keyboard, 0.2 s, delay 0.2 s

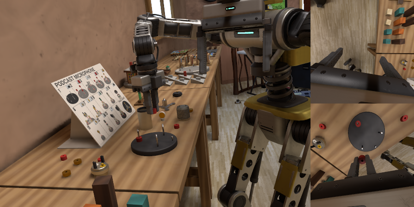R -45 281 904, 1 100 -1, 67 1 74, 19. L 139 108 555, -12 96 -24, -90 0 44, 110. Base. Camera 1256, -4 28 96, 99 13 0

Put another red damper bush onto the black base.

R> a1 f15 w1 q8 x10
